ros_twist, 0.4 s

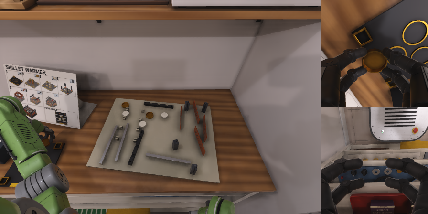R 173 -190 768, 0 0 -100, 0 100 0, 34, tips 19 -25 130, 18 25 131, -18 25 131, -18 -25 130. L 452 545 949, 5 6 -100, -86 50 -1, 24, tips 19 20 146, 18 -21 146, -18 -21 146, -18 21 146. Base. Head 0 49. Camera 110 2 1589, 66 0 -75, 0 -100 0

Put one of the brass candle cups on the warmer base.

right_twist: {linear: {x: 0.000, y: 0.000, z: 0.000}, angular: {x: 0.00, y: 0.00, z: 0.00}}
right_gripper: {position: 0.034}
right_thumb: {thumb_x: 0.000, thumb_y: 0.000, thumb_z: 0.000}
right_index: {index_x: 0.000, index_y: 0.000, index_z: 0.000}
right_middle: {middle_x: 0.000, middle_y: 0.000, middle_z: 0.000}
right_ring: {ring_x: 0.000, ring_y: 0.000, ring_z: 0.000}
left_twist: {linear: {x: -0.175, y: 0.155, z: 0.000}, angular: {x: 0.03, y: -0.01, z: 0.46}}
left_gripper: {position: 0.010}
left_thumb: {thumb_x: 0.000, thumb_y: 0.000, thumb_z: 0.000}
left_index: {index_x: 0.000, index_y: 0.000, index_z: 0.000}
left_middle: {middle_x: 0.000, middle_y: 0.000, middle_z: 0.000}
left_ring: {ring_x: 0.000, ring_y: 0.000, ring_z: 0.000}
cmd_vel: {linear: {x: 0.000, y: 0.000}, angular: {z: 0.000}}
head: {pan: 0.00, tilt: 0.00}
